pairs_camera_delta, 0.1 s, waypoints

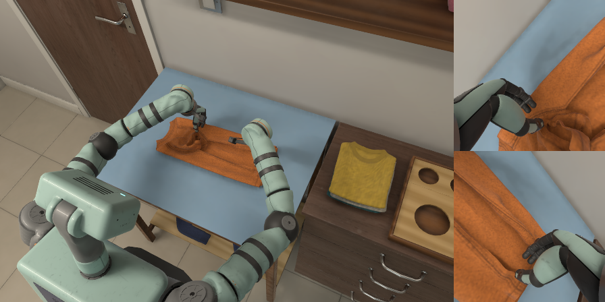R 108 33 1271, -6 79 60, 42 -53 74, 20, tips 13 23 104, 18 55 105, 4 56 105. L -103 -89 1362, -3 75 66, -42 58 -69, 20, tips 13 -23 104, 18 -55 105, 3 -56 105. Base. Camera 1125, -10 -55 -83

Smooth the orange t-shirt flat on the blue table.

R: position x=+4 y=-13 z=-10 rotation rx=+5.4 ry=+1.5 rz=-1.6 grip=+1 thumb thumb_x=-1 thumb_y=+0 thumb_z=+0 index index_x=+0 index_y=+0 index_z=+0 middle middle_x=+0 middle_y=+0 middle_z=+0 | L: position x=+4 y=-17 z=-7 rotation rx=+5.4 ry=+1.7 rz=-1.7 grip=+1 thumb thumb_x=+0 thumb_y=+0 thumb_z=+0 index index_x=+0 index_y=+0 index_z=+0 middle middle_x=+0 middle_y=+0 middle_z=+0
